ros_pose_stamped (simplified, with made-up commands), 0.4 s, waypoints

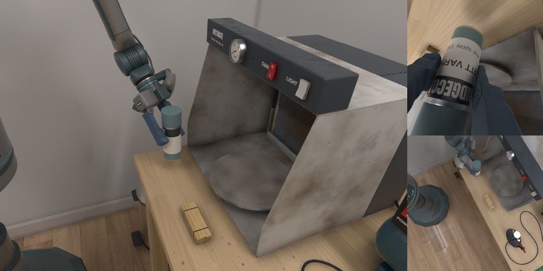R 537 341 106, 67 -17 -72, 24 97 0, 51. Camera 854 -285 554, -30 79 -54, 92 38 4
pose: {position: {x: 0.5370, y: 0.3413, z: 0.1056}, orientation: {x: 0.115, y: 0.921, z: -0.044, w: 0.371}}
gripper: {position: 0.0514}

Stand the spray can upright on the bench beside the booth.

pose: {position: {x: 0.5125, y: 0.3509, z: 0.0677}, orientation: {x: 0.174, y: 0.912, z: -0.071, w: 0.364}}
gripper: {position: 0.0437}
